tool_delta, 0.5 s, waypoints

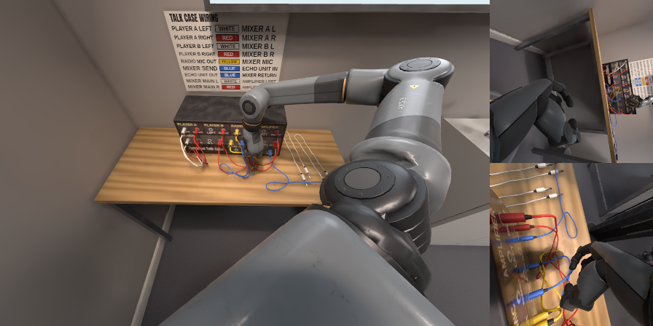R 9 492 460, -41 81 42, 45 58 -68, 16, tips 19 22 108, 26 67 109, 6 44 75, -13 40 67. L -138 705 -130, 66 -20 73, 58 -49 -65, 12, tips 17 -26 108, 26 -66 109, 6 -44 75, -13 -40 67. Base. Head -35 52. Camera 1443, 0 79 61, 100 0 0

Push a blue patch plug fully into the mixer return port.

R534510384474536535496t499504500i500500500m500500500r500500500 L500500500500500500501t500500500i500499500m500500500r500500500 B500500500
